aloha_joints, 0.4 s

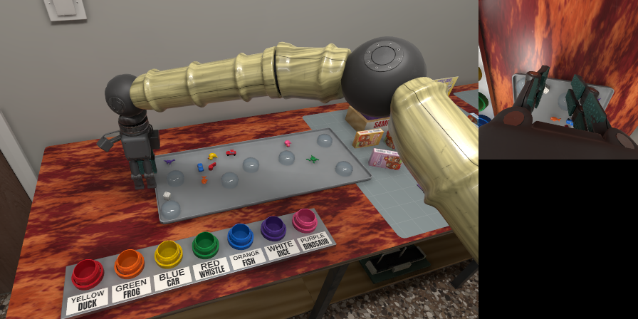R joints 110 2 59 68 -58 -72 -24, 856 150 79, 0 0 -100, 98 -19 0, 43. Torso joints 507. Camera 238 147 647, 70 -29 -66, -35 -94 3
[1.926, 0.039, 1.031, 1.185, -1.018, -1.264, -0.419, 0.38, 0.507]

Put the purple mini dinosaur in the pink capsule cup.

[1.862, 0.043, 1.024, 0.972, -1.020, -1.336, -0.612, 0.38, 0.507]
